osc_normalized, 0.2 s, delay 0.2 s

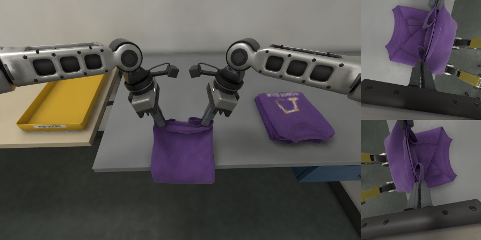R 458 -75 914, -9 30 -95, 100 2 -8, 3. L 455 58 914, -8 -30 -95, -100 -3 9, 4. Base. Head 0 49. Camera 118 0 1302, 66 0 -75, 0 -100 0

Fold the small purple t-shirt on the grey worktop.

[0.063, 0.007, -0.084, -0.013, 0.064, 0.000, 0.99, 0.067, 0.001, -0.079, 0.000, 0.061, 0.001, 0.99, 0.000, 0.000, 0.000, 0.000, 0.000]
